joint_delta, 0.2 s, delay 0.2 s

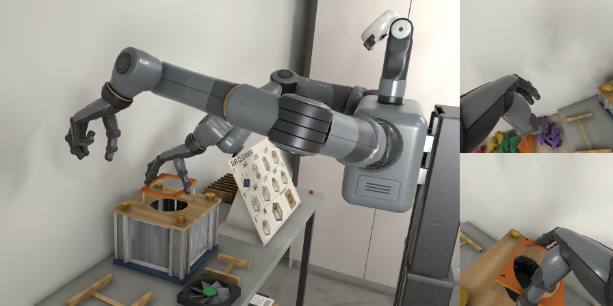R joints 98 25 -97 92 54 -66 107, 610 140 235, 9 10 -99, 100 -5 8, 96, tips 17 -20 118, 29 106 123, 6 112 123, -19 112 119. L joints 85 93 -74 98 86 -63 36, 639 420 402, 0 0 -100, -99 -13 0, 44, tips 17 -17 123, 26 -77 124, 6 -77 125, -13 -40 67. Torso joints 748. Base. Camera 61 1182 697, 32 -90 -29, -94 -35 6

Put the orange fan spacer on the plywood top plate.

R485524501531457520536500t499501500i500501500m500495501r500496501 Lt500500500i500500500m500501500r500500500 B500500500
